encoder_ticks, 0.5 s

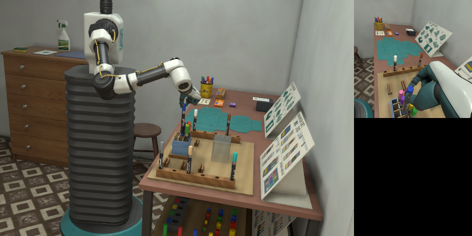R joints 15 53 100 99 -83 -20, 428 -317 265, -22 41 -89, 74 66 12, 4, tips 16 33 124, 17 59 126, 6 45 63, -10 43 56, -22 42 51. Torso joints 455. Base. Camera 411 -1879 731, -1 95 -32, 100 3 7
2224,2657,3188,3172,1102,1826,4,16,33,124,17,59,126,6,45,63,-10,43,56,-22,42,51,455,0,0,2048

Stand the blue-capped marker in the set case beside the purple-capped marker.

2222,2641,3178,3158,1097,1816,0,20,51,118,19,42,119,6,45,63,-10,44,55,-22,42,51,455,0,0,2048
